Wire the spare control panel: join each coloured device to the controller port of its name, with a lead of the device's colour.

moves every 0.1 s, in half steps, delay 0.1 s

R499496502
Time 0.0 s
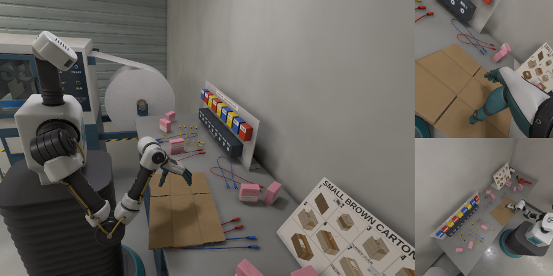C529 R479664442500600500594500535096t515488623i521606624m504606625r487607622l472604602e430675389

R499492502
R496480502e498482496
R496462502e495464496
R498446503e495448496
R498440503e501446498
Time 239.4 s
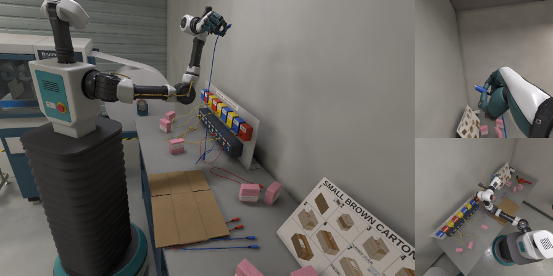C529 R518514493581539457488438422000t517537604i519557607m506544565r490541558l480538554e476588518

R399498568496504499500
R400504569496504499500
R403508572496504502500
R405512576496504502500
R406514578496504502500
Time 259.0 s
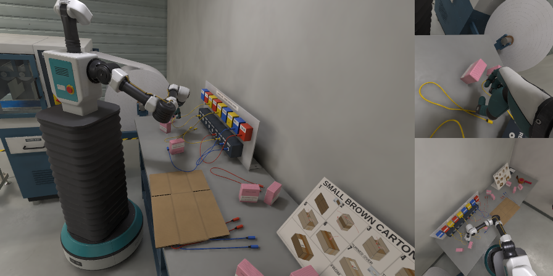C529 R459665608517599502422512561014t517527606i517568607m506543574r490540566l478539559e455611518

R495540377476430514500
R499540372479428514500
R499538372480428515500
R499540378483426515500
R500540390487428513500
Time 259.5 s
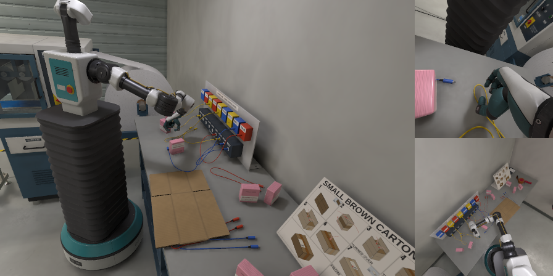C529 R458675577507599491400507502014t517527606i517568607m506543574r490540566l478539559e457602513

R497540414495434509500
R494536442501444506500
R493528467503454502500
R492520481503466502500
R496510492502482501500
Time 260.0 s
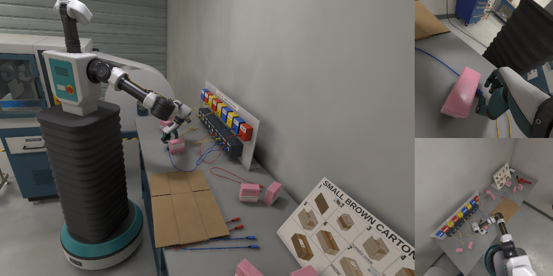C529 R458685558505600491413500450014t517527606i517568607m506543574r490540566l478539559e454607509

hold
hold
hold
R497496500
hold
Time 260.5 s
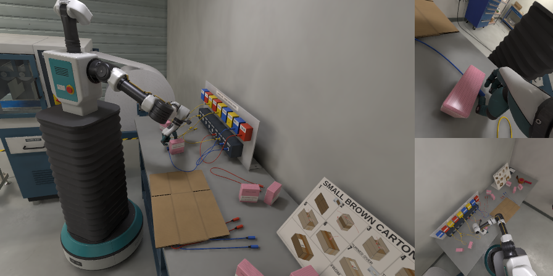C529 R457686557504600493418499443014t517527606i517568607m506543574r490540566l478539559e452610508

hold
R485488513501500498500
R473482525504498498500
R481484521
R498494506500500500500
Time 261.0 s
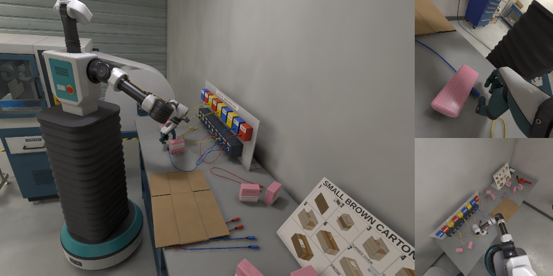C529 R454684560505600494418501443014t517527606i517568607m506543574r490540566l478539559e453609508

R513504493497502500500
R518508486
R513506490
hold
hold
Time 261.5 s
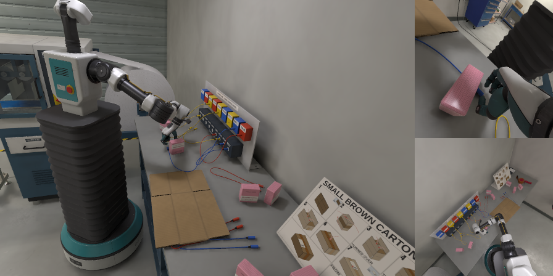C529 R457686558505600493418500443014t517527606i517568607m506543574r490540566l478539559e452610508

hold
R499508494502492501500
R501520488502488504500
R497524488500490503500
R493522492500496500500
R492518497
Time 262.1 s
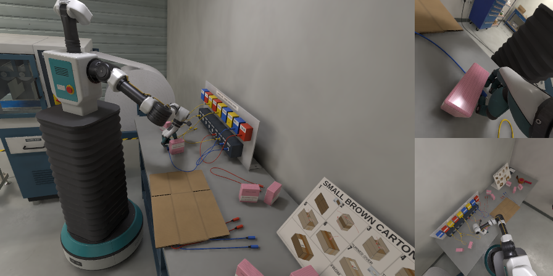C529 R457689556504600494421499439014t517527606i517568607m506543574r490540566l478539559e450614508

R491516498
R494510501
R496506499
hold
hold
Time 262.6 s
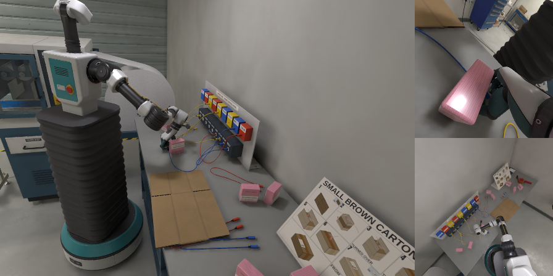C529 R456693556504600494421500438014t517527606i517568607m506543574r490540566l478539559e447619507

hold
Rt500505500i500496500
hold
Ri500495500
Ri500495500
Rt500501500
